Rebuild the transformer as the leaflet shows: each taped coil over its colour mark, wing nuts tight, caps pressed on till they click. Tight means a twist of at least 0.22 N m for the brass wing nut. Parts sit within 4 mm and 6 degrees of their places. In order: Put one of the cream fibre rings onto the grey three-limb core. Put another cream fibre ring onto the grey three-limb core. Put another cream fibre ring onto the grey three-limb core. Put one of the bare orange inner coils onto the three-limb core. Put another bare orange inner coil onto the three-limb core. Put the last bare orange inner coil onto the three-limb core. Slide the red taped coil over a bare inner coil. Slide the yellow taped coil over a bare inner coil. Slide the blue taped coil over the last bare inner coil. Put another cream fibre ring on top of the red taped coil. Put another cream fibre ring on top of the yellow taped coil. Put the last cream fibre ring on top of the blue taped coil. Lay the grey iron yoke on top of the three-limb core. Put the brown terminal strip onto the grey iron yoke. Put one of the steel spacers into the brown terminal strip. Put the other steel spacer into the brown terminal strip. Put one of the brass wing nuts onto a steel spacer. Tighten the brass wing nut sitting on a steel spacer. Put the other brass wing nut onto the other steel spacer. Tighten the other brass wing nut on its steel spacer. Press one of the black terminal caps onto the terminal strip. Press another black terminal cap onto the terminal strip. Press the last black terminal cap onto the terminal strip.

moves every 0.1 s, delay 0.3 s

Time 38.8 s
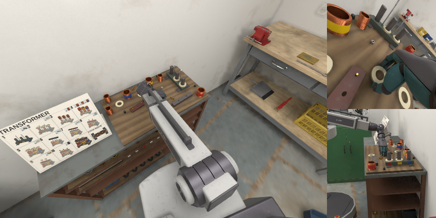C555 R489701410499600500578501563053t515513622i521580623m504581623r488576619l473577607e482645369

hold
R501492501
R501481504
R502471512i500497500m501497500
R505465522
R508463535
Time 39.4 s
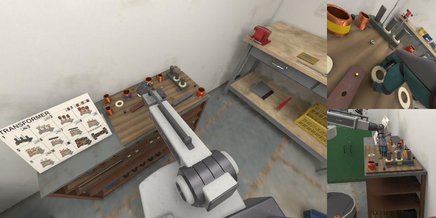C555 R489699410500600500578500563052t515514622i521581623m504581623r488575619l473576607e482641369

R510465545
R512467551
R514470552501499500500
R516472553
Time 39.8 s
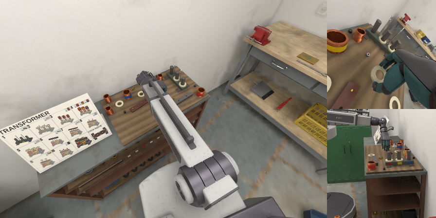C555 R491683422500600500578501563051t515514622i521580623m504581624r488575619l473576607e484628383

R517474553
R519475553
R522476553
R526478551
